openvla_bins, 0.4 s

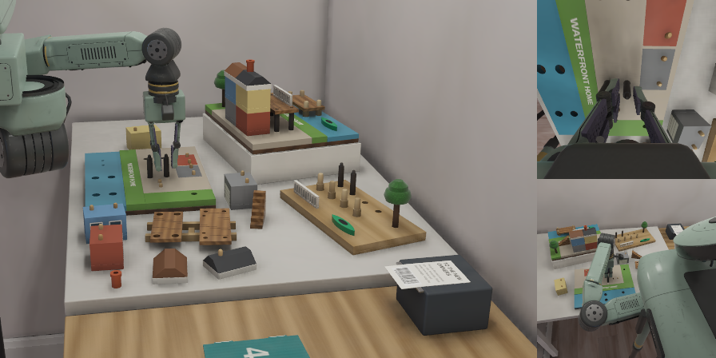R -221 -42 1735, -1 93 36, 98 -7 21, 22. Base. Camera 645, 2 -93 -36

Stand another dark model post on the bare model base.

135 100 116 128 128 128 59 128 128 128
